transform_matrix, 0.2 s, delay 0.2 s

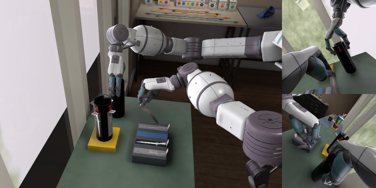R 855 -383 164, -1 0 -100, 39 92 -1, 66, tips 22 14 153, 30 99 155, 6 101 155. L 764 -276 146, 40 -13 -91, -90 10 -42, 0, tips 22 -49 153, 25 -65 155, 9 -56 78. Camera 1044 612 846, -24 -78 -58, -96 27 4
right matrix: -0.919 0.394 -0.013 0.855 0.394 0.919 -0.004 -0.383 0.011 -0.009 -1.000 0.164; gripper: 0.066; thumb: 0.022 0.014 0.153; index: 0.030 0.099 0.155; middle: 0.006 0.101 0.155
left matrix: -0.141 -0.904 0.403 0.764 -0.987 0.097 -0.128 -0.276 0.076 -0.416 -0.906 0.146; gripper: 0.000; thumb: 0.022 -0.049 0.153; index: 0.025 -0.065 0.155; middle: 0.009 -0.056 0.078

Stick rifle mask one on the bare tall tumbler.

right matrix: -0.919 0.395 -0.016 0.856 0.395 0.919 -0.003 -0.384 0.013 -0.009 -1.000 0.160; gripper: 0.051; thumb: 0.022 0.034 0.151; index: 0.030 0.087 0.154; middle: 0.005 0.093 0.154
left matrix: -0.220 -0.559 0.800 0.777 -0.955 -0.046 -0.294 -0.277 0.201 -0.828 -0.523 0.160; thumb: 0.026 -0.064 0.148; index: 0.027 -0.052 0.150
